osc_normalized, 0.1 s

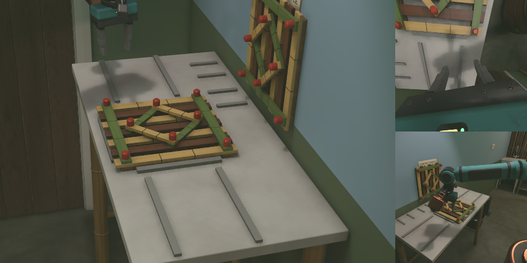R 819 123 150, 0 -1 -100, -100 4 0, 60. Camera 56 -1249 853, 52 68 -52, 81 -58 4

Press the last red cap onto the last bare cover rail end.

done
